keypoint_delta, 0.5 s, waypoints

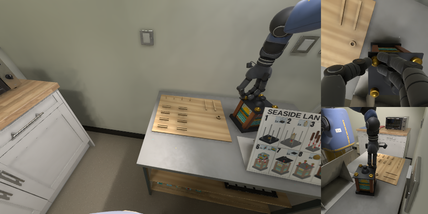R 472 422 553, 0 100 0, 99 0 11, 10, tips 0 -17 176, 15 15 178, -15 17 178. Base. Camera 611, 0 68 74, 100 0 0

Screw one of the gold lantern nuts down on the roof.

R503501500512501525483501479t500502499i500497499m500497499 B500500500
